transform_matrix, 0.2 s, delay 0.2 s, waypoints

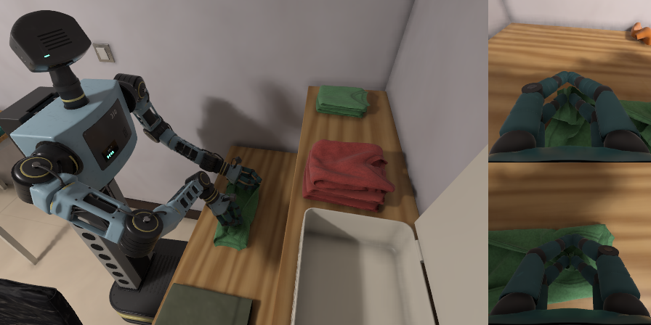R 492 -7 55, 58 -7 -81, -12 -99 0, 0, tips 18 -1 131, 19 8 133, -19 9 132, -19 -7 133. L 543 188 65, 92 -8 -38, -6 -100 5, 0, tips 18 2 131, 19 -7 133, -19 -10 131, -19 5 132. Base. Camera 661 -608 921, -15 72 -67, 99 16 -5
right matrix: 0.803 -0.124 0.583 0.492 -0.102 -0.992 -0.069 -0.007 0.587 -0.004 -0.809 0.055; gripper: 0.000; thumb: 0.018 -0.001 0.131; index: 0.019 0.008 0.133; middle: -0.019 0.009 0.132; ring: -0.019 -0.007 0.133
left matrix: 0.385 -0.064 0.921 0.543 0.024 -0.997 -0.079 0.188 0.923 0.052 -0.382 0.065; gripper: 0.000; thumb: 0.018 0.002 0.131; index: 0.019 -0.007 0.133; middle: -0.019 -0.010 0.131; ring: -0.019 0.005 0.132
base: 0.000 0.000 0.000

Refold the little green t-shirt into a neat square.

right matrix: 0.803 -0.123 0.584 0.490 -0.101 -0.992 -0.070 -0.006 0.588 -0.003 -0.809 0.052; thumb: 0.019 0.016 0.120; index: 0.019 -0.023 0.112; middle: -0.019 -0.021 0.112; ring: -0.019 0.024 0.112
left matrix: 0.350 -0.066 0.935 0.537 0.020 -0.997 -0.077 0.189 0.937 0.046 -0.347 0.063; thumb: 0.019 -0.015 0.119; index: 0.019 0.024 0.111; middle: -0.019 0.020 0.112; ring: -0.019 -0.024 0.111
base: 0.000 0.000 0.001
